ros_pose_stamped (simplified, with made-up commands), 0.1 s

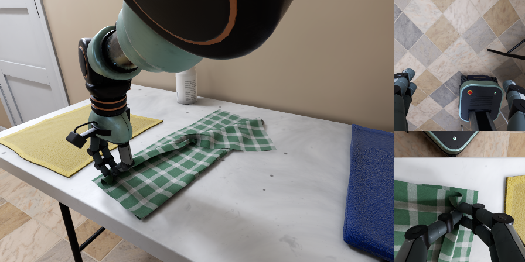R 279 -359 764, 14 13 -98, 68 71 19, 0, tips 0 -5 143, 12 7 145, -12 7 145. L 544 237 808, 0 0 -100, 0 -100 0, 126, tips 0 75 145, 12 -74 147, -12 -74 147. Camera -177 -426 1078, 86 -22 -47, -25 -97 -2
right_pose: {position: {x: 0.2795, y: -0.3586, z: 0.7639}, orientation: {x: 0.372, y: 0.924, z: 0.085, w: 0.041}}
right_gripper: {position: 0.0000}
right_thumb: {thumb_x: 0.0000, thumb_y: -0.0054, thumb_z: 0.1434}
right_index: {index_x: 0.0115, index_y: 0.0075, index_z: 0.1450}
right_middle: {middle_x: -0.0115, middle_y: 0.0073, middle_z: 0.1455}
left_pose: {position: {x: 0.5444, y: 0.2367, z: 0.8077}, orientation: {x: -1.000, y: 0.000, z: 0.001, w: 0.001}}
left_gripper: {position: 0.1261}
left_thumb: {thumb_x: 0.0000, thumb_y: 0.0752, thumb_z: 0.1454}
left_index: {index_x: 0.0115, index_y: -0.0741, index_z: 0.1465}
left_middle: {middle_x: -0.0115, middle_y: -0.0741, middle_z: 0.1465}

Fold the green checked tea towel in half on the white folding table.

right_pose: {position: {x: 0.2814, y: -0.3563, z: 0.7658}, orientation: {x: 0.371, y: 0.924, z: 0.086, w: 0.042}}
right_thumb: {thumb_x: 0.0000, thumb_y: -0.0083, thumb_z: 0.1444}
right_index: {index_x: 0.0115, index_y: 0.0085, index_z: 0.1460}
right_middle: {middle_x: -0.0115, middle_y: 0.0083, middle_z: 0.1455}
left_pose: {position: {x: 0.5442, y: 0.2369, z: 0.8077}, orientation: {x: -1.000, y: 0.000, z: 0.001, w: 0.001}}
